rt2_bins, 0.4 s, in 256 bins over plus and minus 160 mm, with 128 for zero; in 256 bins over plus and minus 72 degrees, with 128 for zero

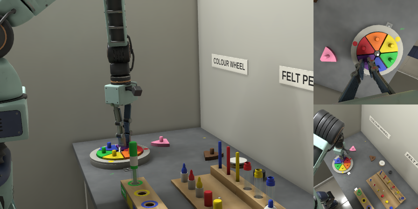R 385 262 851, 0 0 -100, -77 -63 0, 14. Base. Camera 119 -1057 1239, 27 94 -20, 96 -29 -5

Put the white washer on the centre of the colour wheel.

0 128 128 128 128 128 128 200 128 128 128
